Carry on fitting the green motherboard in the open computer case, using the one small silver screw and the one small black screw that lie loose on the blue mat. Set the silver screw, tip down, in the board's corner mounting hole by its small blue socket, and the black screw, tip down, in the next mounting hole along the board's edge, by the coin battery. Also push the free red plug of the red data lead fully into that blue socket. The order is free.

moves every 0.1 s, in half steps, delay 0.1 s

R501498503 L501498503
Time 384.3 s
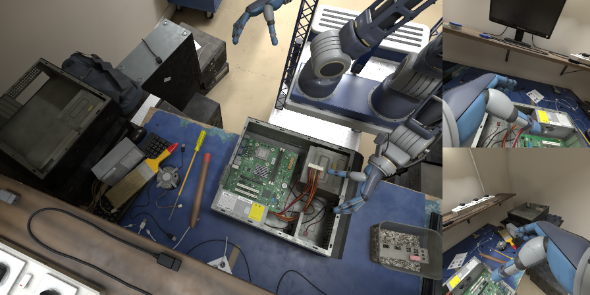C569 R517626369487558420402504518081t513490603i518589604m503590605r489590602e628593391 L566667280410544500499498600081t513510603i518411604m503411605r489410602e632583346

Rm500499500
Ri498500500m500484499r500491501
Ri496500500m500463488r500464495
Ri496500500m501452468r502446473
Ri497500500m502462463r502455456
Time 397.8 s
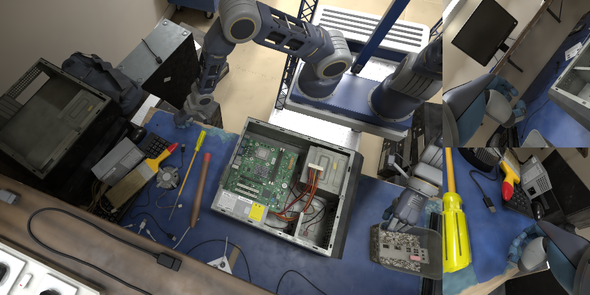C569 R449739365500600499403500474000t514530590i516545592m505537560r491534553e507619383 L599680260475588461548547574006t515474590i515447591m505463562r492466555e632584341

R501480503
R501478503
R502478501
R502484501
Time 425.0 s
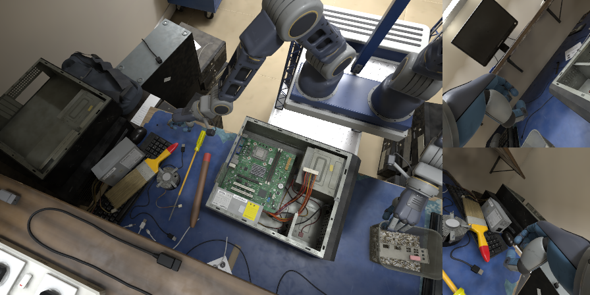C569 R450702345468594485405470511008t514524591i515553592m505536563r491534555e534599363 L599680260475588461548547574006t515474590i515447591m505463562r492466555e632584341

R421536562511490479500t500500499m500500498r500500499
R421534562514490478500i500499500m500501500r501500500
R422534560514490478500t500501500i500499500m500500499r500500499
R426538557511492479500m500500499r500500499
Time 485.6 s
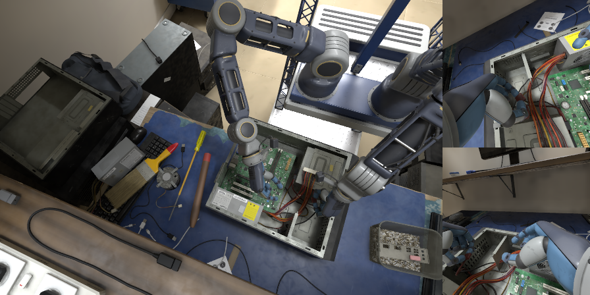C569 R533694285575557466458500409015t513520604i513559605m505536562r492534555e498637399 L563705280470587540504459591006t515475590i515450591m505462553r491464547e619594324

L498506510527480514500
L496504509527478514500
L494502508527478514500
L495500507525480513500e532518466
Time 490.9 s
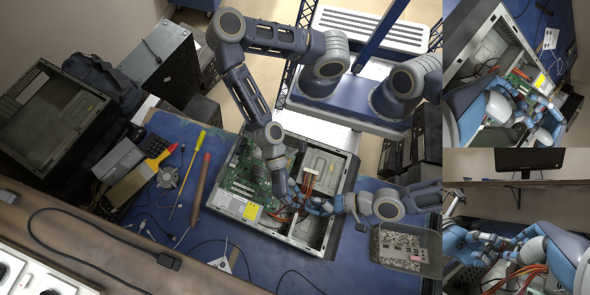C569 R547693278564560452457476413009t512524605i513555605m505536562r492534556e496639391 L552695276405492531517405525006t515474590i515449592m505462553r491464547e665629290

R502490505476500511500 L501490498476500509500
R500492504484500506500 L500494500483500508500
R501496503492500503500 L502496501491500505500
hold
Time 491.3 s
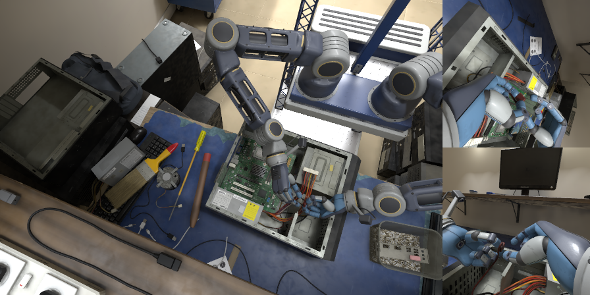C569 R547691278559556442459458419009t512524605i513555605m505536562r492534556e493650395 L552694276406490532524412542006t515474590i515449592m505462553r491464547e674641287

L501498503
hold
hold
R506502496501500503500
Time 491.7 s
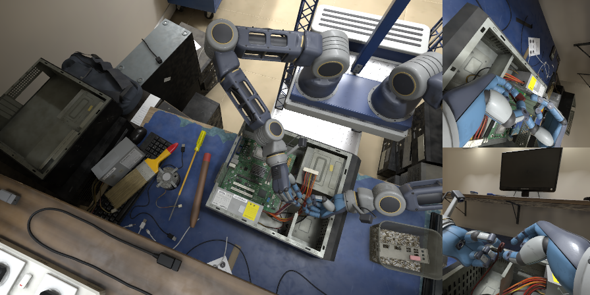C569 R547691278559555441460457419009t512524605i513555605m505536562r492534556e493651395 L552693276406489532524413543006t515474590i515449592m505462553r491464547e675642287

R508504491e503482477
R508504491501502503500e504482476
R509502495500502504500
R510500498
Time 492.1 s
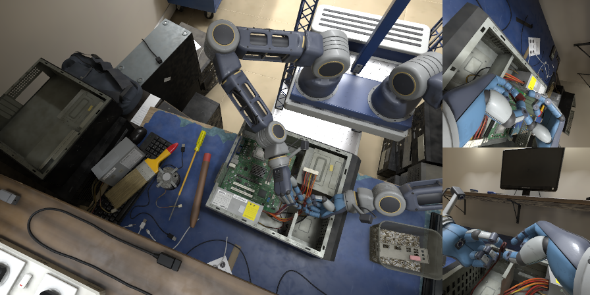C569 R548692276557557441460456419009t512524605i513555605m505536562r492534556e494648391 L552693276406489532524413543006t515474590i515449592m505462553r491464547e675642287

R510498498
R509496499
R508496501
R508498501
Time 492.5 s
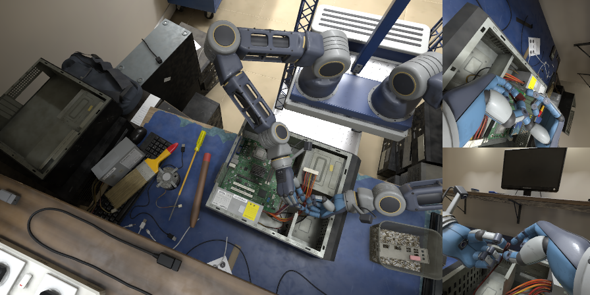C569 R550692276556557441460456419009t512524605i513555605m505536562r492534556e494647389 L552693276406489532524413543006t515474590i515449592m505462553r491464547e675642287

R508498501t501500499
hold
hold
Rt501500500
hold
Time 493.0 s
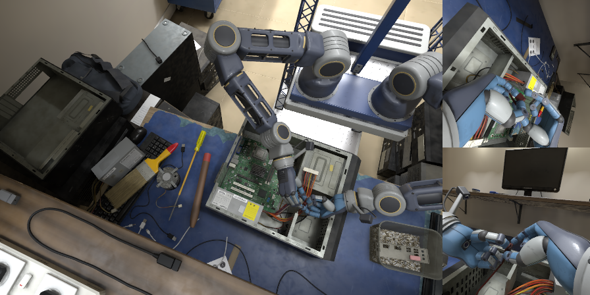C569 R551692276557557441460456419009t512524604i513555605m505536562r492534556e494646388 L552693276406489532524413543006t515474590i515449592m505462553r491464547e675642287

Rt501500500
hold
Rt501500500
hold
Rt501504500i500495500
Rt500504500
R502496501i500495500
Rt500499500i500495500
Rt500502499i500497499
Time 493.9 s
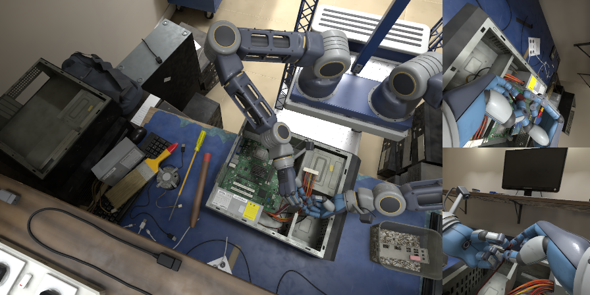C569 R551692276557557441460456419006t512525605i513551606m505536562r492534556e494646388 L552693276406489532524413543006t515474590i515449592m505462553r491464547e675642287

R501498503t501508498i501493498m500500498r500500498
Rt502511498i502491497m500500497
Rr500500497
Rm500500497
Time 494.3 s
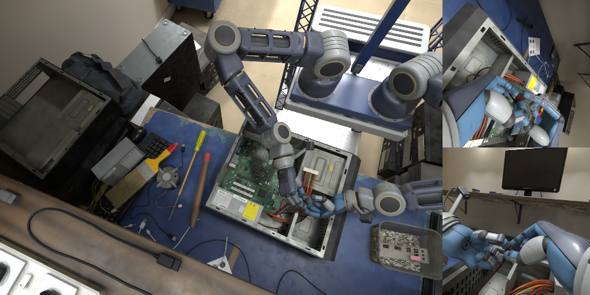C569 R551692276557557441460456419004t512526604i513549605m505536561r492534554e494646388 L552693276406489532524413543006t515474590i515449592m505462553r491464547e675642287

Rt501510497m500500497r500500498
Ri501491497r500500498
Rm500500497r500500498
hold
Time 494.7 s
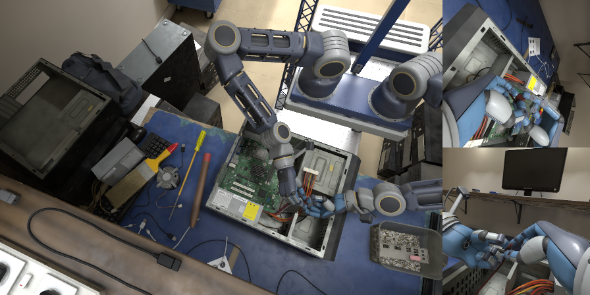C569 R551692276557557441460456419004t512526604i514549606m506537557r492534551e494646388 L552693276406489532524413543006t515474590i515449592m505462553r491464547e675642287

Rm500500497r500500498
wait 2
Rm500501498r500501498 Lt500498499i500502499m500500502r501501502
Lt500502500i500496500m500500505r501502505
Lt499505502i499492500m500502507r500501506
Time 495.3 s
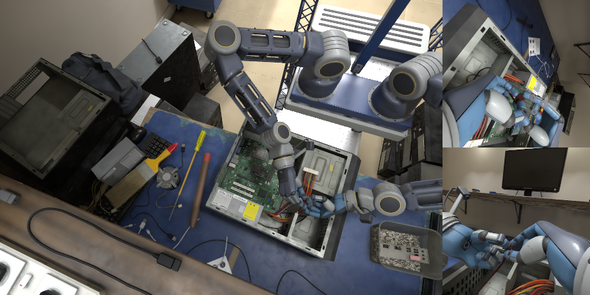C569 R551692276557557441460456419004t512526604i514549606m506537554r492535549e494646388 L552693276406489532524413543006t515474590i515449592m505462554r491464547e675642287

Lt499506502i499492500m500501507r500502507
Rr500501499 Lt499504500m500500506r500501505
Lt500502499m500499505
hold
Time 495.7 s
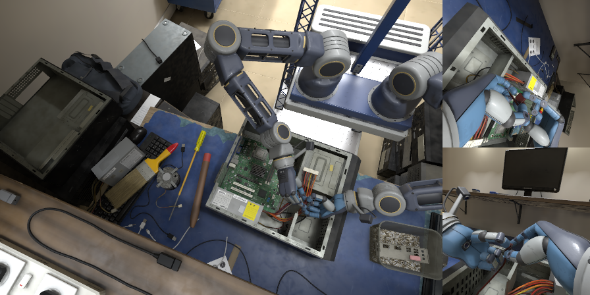C569 R551692276557557441460456419004t512526604i514549606m506538553r492535548e494646388 L552693276406489532524413543015t514480591i514441591m505464562r492466555e675642287

Lm500500501
hold
Lm500500499
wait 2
R486502507 L519496495
R471504512504500500500 L540494487
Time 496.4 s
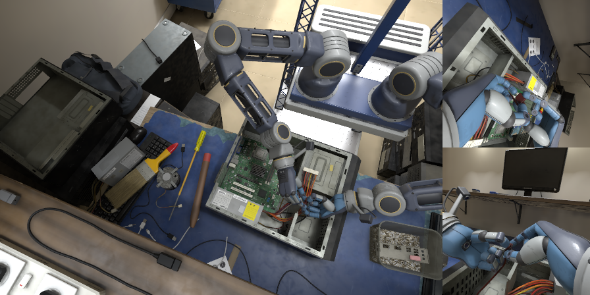C569 R550692276556557441460456419004t512526604i514549606m506538553r492536547e494647389 L553693276406489532524413542015t514480590i514441591m505463563r492466556e676641287

R465508516513500501500 L555486478
R462514517521502502500 L563474470
R462520517527502503500 L566456467
R462520517532502503500 L565442471
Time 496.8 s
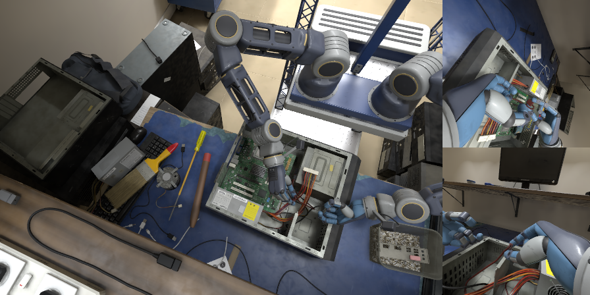C569 R543695279556564447460465415004t512526604i514549606m506538553r492536547e495642393 L564689270406489532524413543015t514480590i514441591m505463563r492466556e681634292

R462522517533502503500 L552448481e517448542
R461528516533502503500 L536462487
R463542515532504503500 L518480493
R469556513529504504500
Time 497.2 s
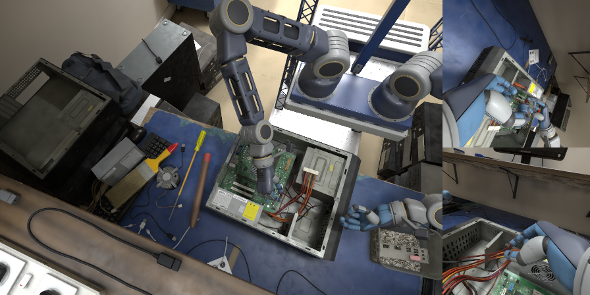C569 R534702283554576464459486410004t512526604i514549606m506538553r492536547e502627391 L574680266406489532524413543015t514480590i514441591m505463563r492466556e684623301

R478568510523502503500
R489570506514500502500
R496560505
R498546504504500502500
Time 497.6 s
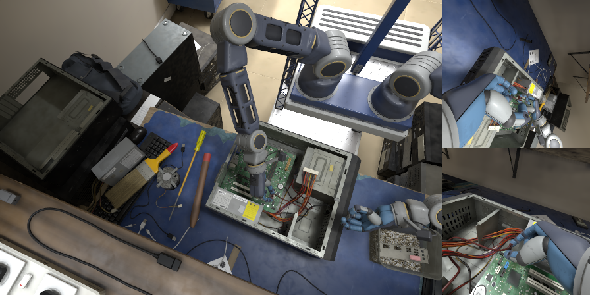C569 R530717285552581475458499409004t512526604i514549606m506538553r492536547e503626382 L574680266406489532524413543015t514480590i514441591m505463563r492466556e685622302

R499540502
R499536502
R501532503
R502528501
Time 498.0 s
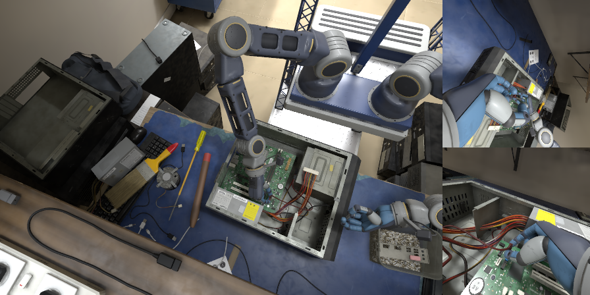C569 R530726285552582476458500409004t512526604i514549606m506538553r492536547e500633379 L574680266406489532524413543015t514480590i514441591m505463563r492466556e685622302

R500516500
R499504502
hold
hold
hold
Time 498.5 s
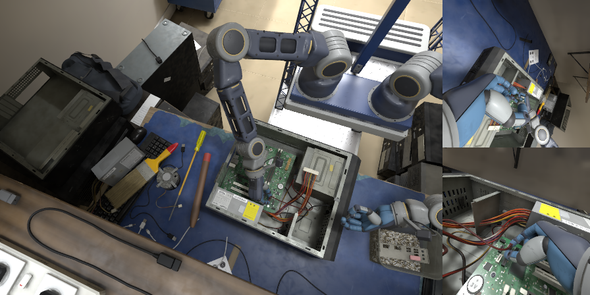C569 R530729285552582476458500409004t512526604i514549606m506538553r492536547e499636378 L574680266406489532524413543015t514480590i514441591m505463563r492466556e685622302

R499506502
R497512503
hold
hold
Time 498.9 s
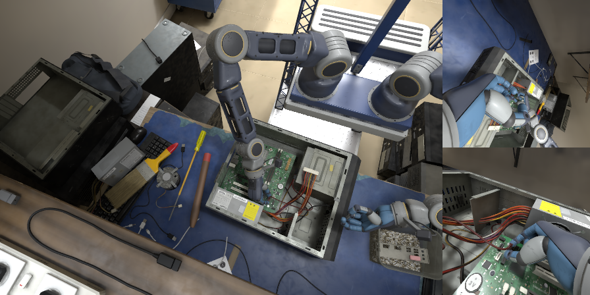C569 R529731285552582476458500409004t512526604i514549606m506538553r492536547e498638378 L574680266406489532524413543015t514480590i514441591m505463563r492466556e685622302

hold
hold
hold
R500502500t502512497i502488496
R500504500
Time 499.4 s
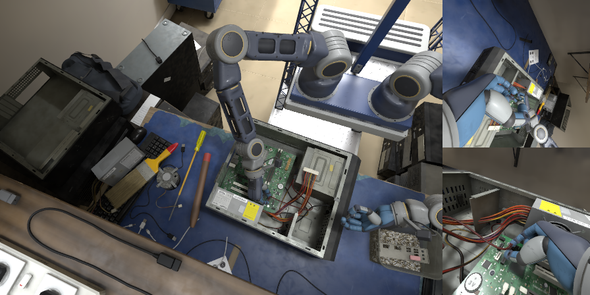C569 R529731285552582476458500409004t512526604i514549606m506538553r492536547e498638378 L574680266406489532524413543015t514480590i514441591m505463563r492466556e685622302

R501506503t502513497
R501506503t501513496
R501508503
R501510503
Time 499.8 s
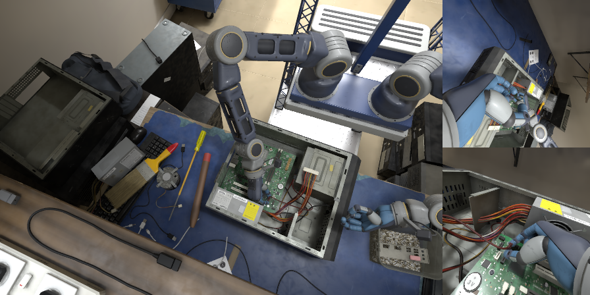C569 R529731285552582476458500409004t513526605i515549606m506538553r492536547e498639378 L574680266406489532524413543015t514480590i514441591m505463563r492466556e685622302

hold
hold
hold
hold
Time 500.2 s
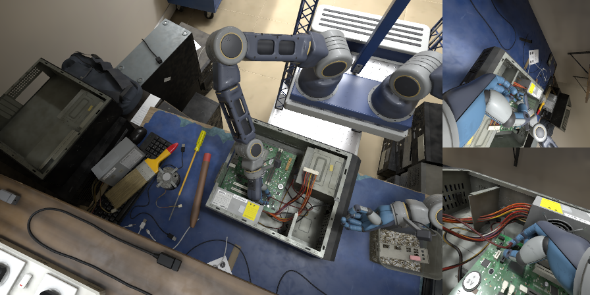C569 R529732285552582476458500409004t514527604i515549606m506538553r492536547e497639378 L574680266406489532524413543015t514480590i514441591m505463563r492466556e685622302

hold
hold
R502502501
R502500501t498512496
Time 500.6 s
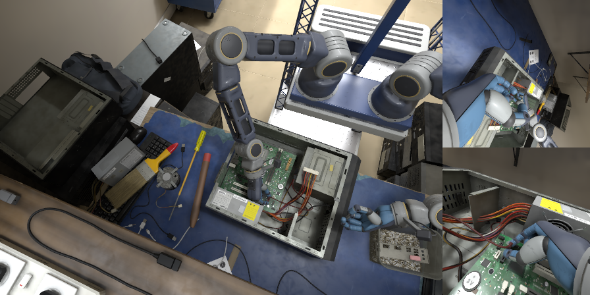C569 R529732285552582476458500409004t514527604i515549606m506538553r492536547e497639378 L574680266406489532524413543015t514480590i514441591m505463563r492466556e685622302

R501498503
R501496503
hold
hold
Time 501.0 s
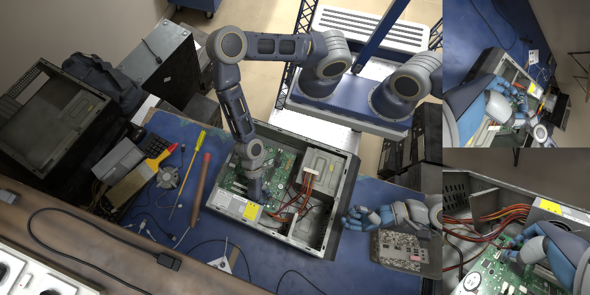C569 R529731285552582476458500409004t513527604i515549606m506538553r492536547e498639378 L574680266406489532524413543015t514480590i514441591m505463563r492466556e685622302

hold
Rt500507499i500493498
Rt500501500i500499500
R501498503t500498500i500502500
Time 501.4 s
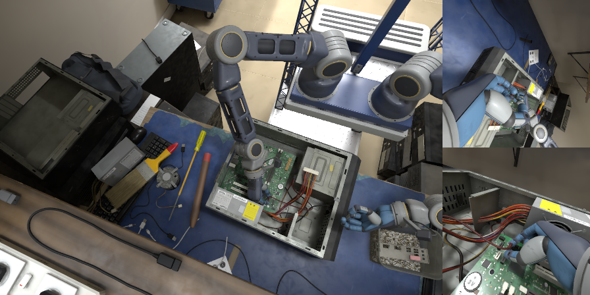C569 R529731285552582476458500409004t512526604i514549606m506538553r492536547e498639378 L574680266406489532524413543015t514480590i514441591m505463563r492466556e685622302

Rt500496500i500504500
Rt500494499i499507499m500500502r500499502
Ri499507499m500500505r500499504
Rt501499500i499504500m500498506r500499504
